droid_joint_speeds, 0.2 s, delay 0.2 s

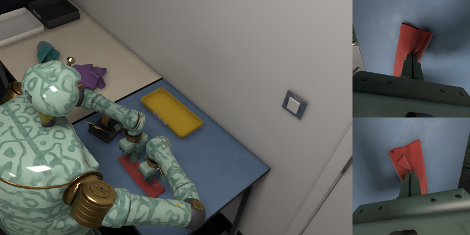R joints 69 30 -84 110 102 -104 21, 384 -78 41, -11 8 -99, -99 -1 11, 2. L joints 60 23 -74 106 101 -114 25, 387 43 40, -12 -12 -99, 99 1 -13, 2. Torso joints 288. Base. Camera -96 -734 1282, 46 51 -73, 78 -63 5

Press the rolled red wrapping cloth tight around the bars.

[0.00, -0.01, 0.00, -0.01, -0.01, 0.00, 0.00, 1.00, 0.00, 0.00, 0.00, 0.00, -0.01, 0.01, 0.00, 1.00, 0.000, 0.000, 0.000, 0.00]
